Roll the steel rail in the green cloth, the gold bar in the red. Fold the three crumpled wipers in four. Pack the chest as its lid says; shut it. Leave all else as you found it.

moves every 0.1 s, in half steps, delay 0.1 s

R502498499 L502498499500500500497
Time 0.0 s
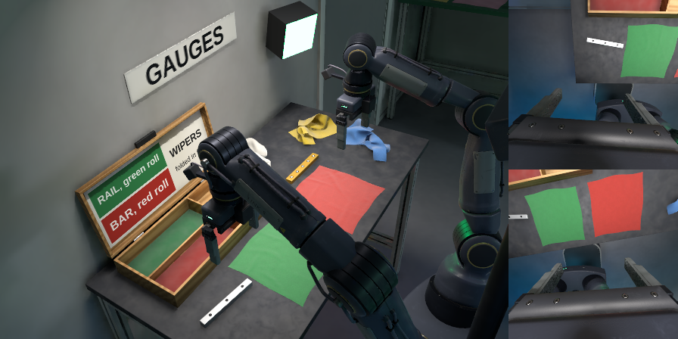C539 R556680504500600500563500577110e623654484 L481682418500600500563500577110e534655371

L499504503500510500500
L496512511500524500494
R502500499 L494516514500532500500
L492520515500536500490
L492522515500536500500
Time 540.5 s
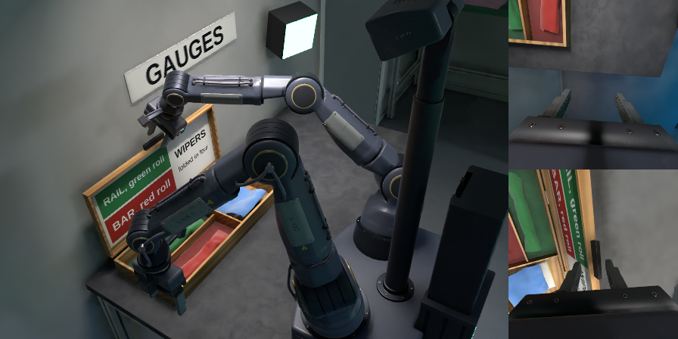C539 R420692533457585531431447549043e524647509 L438727417500600500581500442078e502623415

R493514508
R495514507
R496512506
R499506503
hold
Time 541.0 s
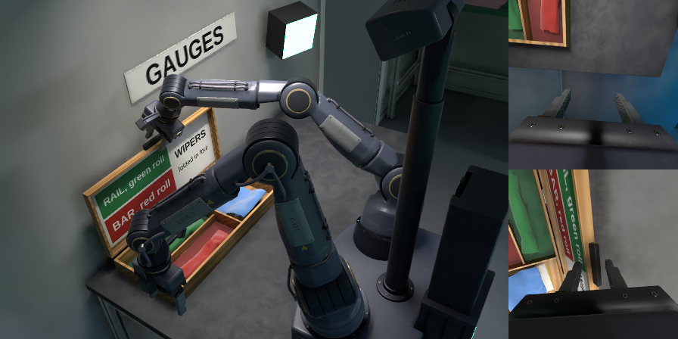C539 R418696535457585531431447549043e521651510 L438727417500600500581500442078e502623415

hold
hold
R506498499501500502496
R508498498501500502492
R511496495
R512498492501500502497
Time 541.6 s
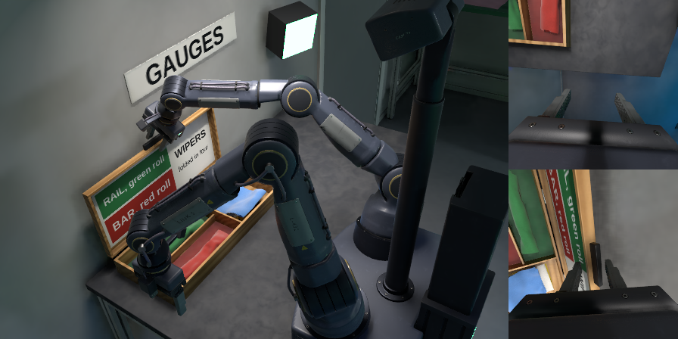C539 R418696535456584531431446549035e522650510 L438727417500600500581500442078e502623415

R515498490
R519498488501500502500
R521500487501500502500
R522500487502500504500
R524500486502500504500
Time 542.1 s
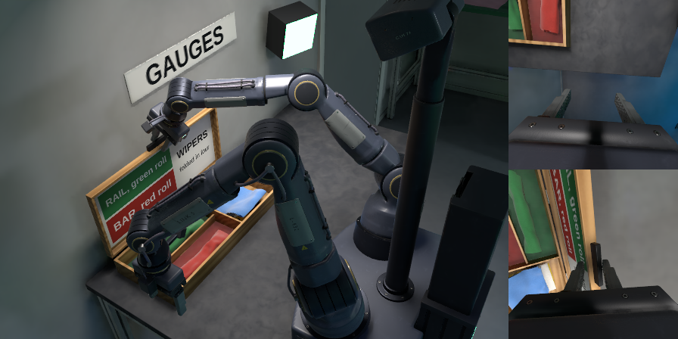C539 R422696532455583532432445548032e527645509 L438727417500600500581500442078e502623415

R526502485502500504500
R528502484502500504500
R530504480504500503500
R530504480504500504500
R529504481
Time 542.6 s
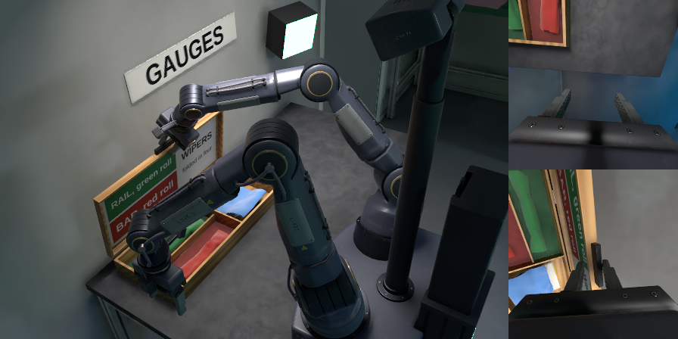C539 R428697527452581534434441547032e534638507 L438727417500600500581500442078e502623415

R529506481502500504500
R529508481503500505500
R529508481503500505500
R530508483502500504500
R528510484504500503500
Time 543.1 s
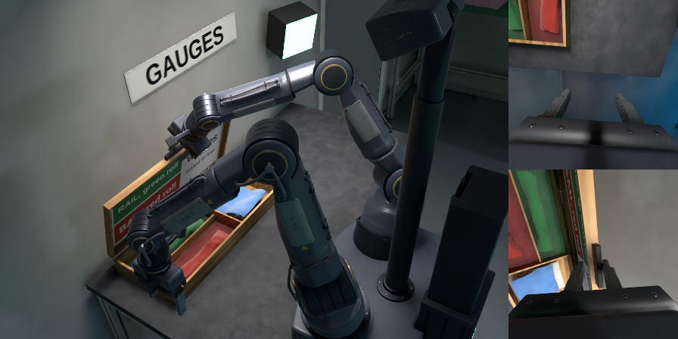C539 R434698523449578536436437545032e541633504 L438727417500600500581500442078e502623415

R527510482504500503500
R527512482502500504500
R529512481503500505500
R528512484503500505500
R525514483502500504500
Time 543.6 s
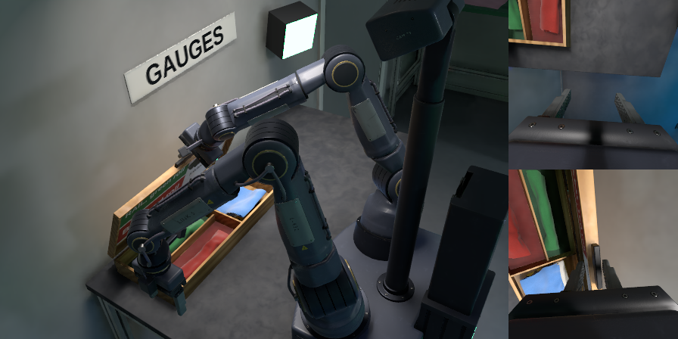C539 R442702518446575538439434543032e546629501 L438727417500600500581500442078e502623416

R526514485504500503500
R526516485504500504500
R523516484503500505500
R523518484502500504500
R524518486502500504500
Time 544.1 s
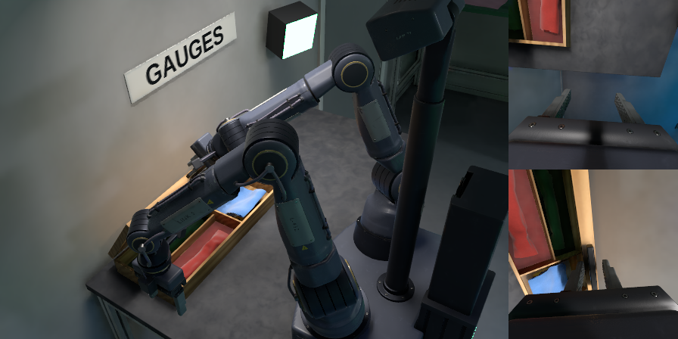C539 R448706514443572540441430541032e550627496 L438727417500600500581500442078e502623416

R524518486504500504500
R522520487504500504500e503498483
R522522487
R521520487502500504500
R519518488503500505500
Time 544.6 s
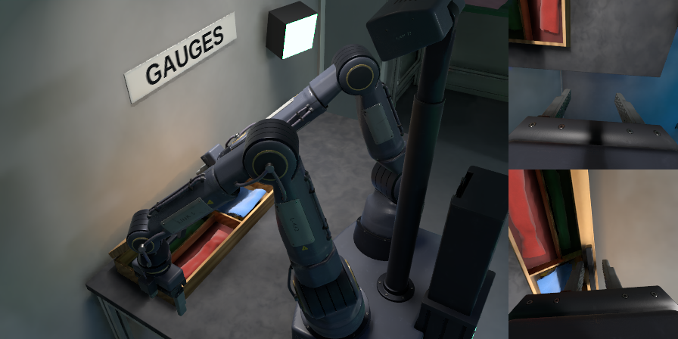C539 R454712509441569542444427540032e551626492 L438727416500600500581500442078e502623416

R519518488
R515516490502500504500
R513514494
R511510495503500501500
R507504496
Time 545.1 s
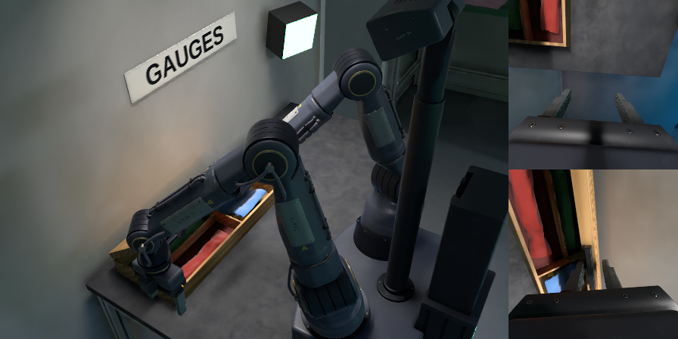C539 R457717506438566543447425538032e551626486 L438727416500600500581500442078e502623416

hold
R503500501
hold
hold
R504502500501500502500
R507508496
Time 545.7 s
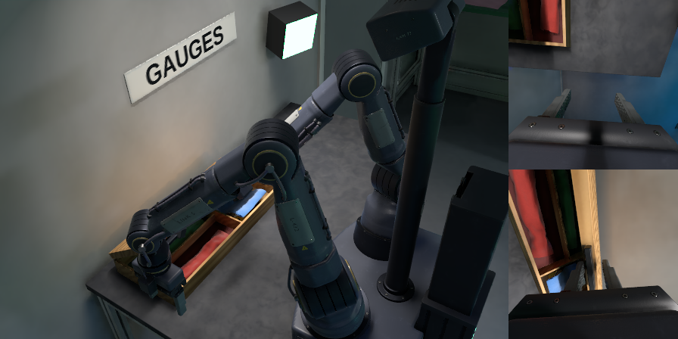C539 R458718506438565544446424537032e551626485 L438727416500600500581500442078e502623416

R513514494501500502500
R514516493
R514520493
R513522491
R513524491
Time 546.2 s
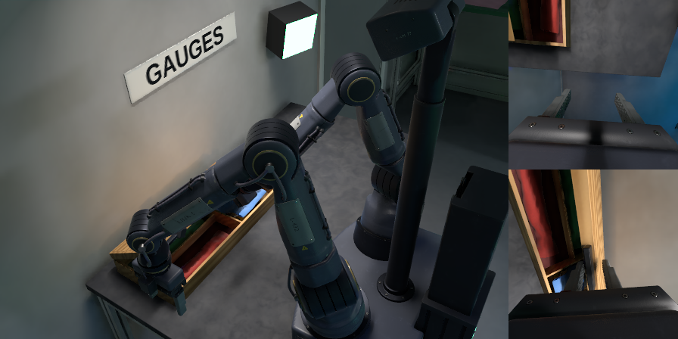C539 R461723504438565544447424537032e550627482 L438727416500600500581500442078e502623416

R513524491
R514522493
R514524493
R513524494
R513526494
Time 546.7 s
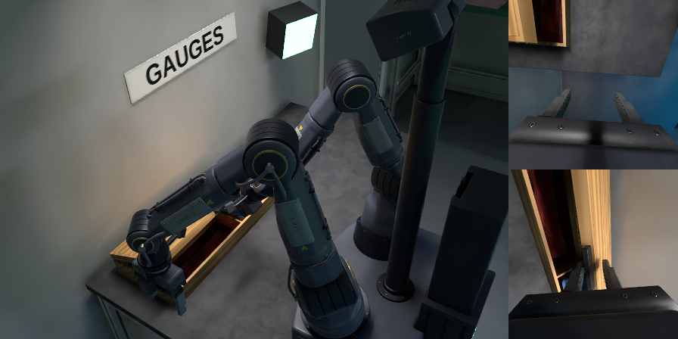C539 R464730502438564544447424537032e547628478 L438727416500600500581500442078e502623416

R511524495
R511524495
R509524496
R509524496
R509522496e485512487
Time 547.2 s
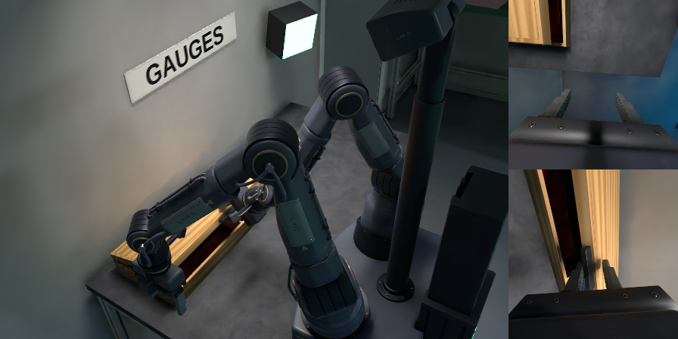C539 R466737500438564544447424537032e542631476 L438727416500600500581500442078e502623416

R511520495
R511518495
R511516495
R511514495
R511514495
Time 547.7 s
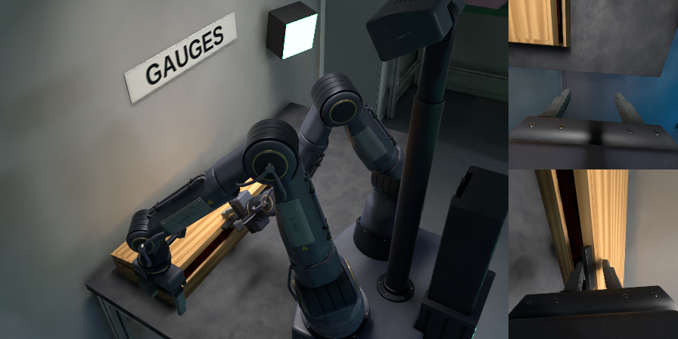C539 R468742499438564544447424537032e539634474 L438727416500600500581500442078e502623416

R511514495
R511514495
R510512497
R508512498
R508510498
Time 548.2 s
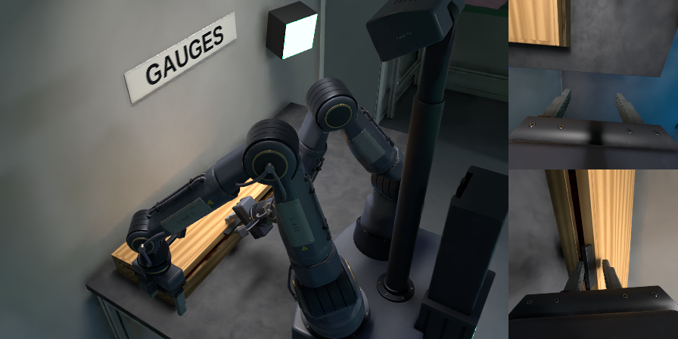C539 R470746498438564544447424537032e536636473 L438727416500600500581500442078e502623416

R505510497
R505510497
R504510498
R504510500
R503510501
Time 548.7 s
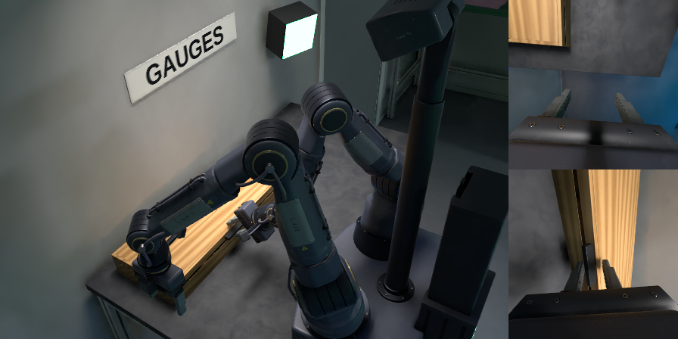C539 R471750497438565544447424537032e533638472 L438727416500600500581500442078e502623416

R503508501
R503506501
R503506501
R502506499
R502504499
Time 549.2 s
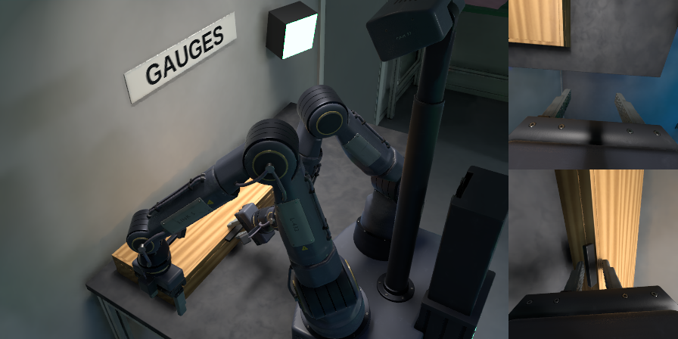C539 R471752497438565544447424537032e531640472 L438727416500600500581500442078e502623416

R503502501e498504492
R503502501
R504502500
R503502501
hold
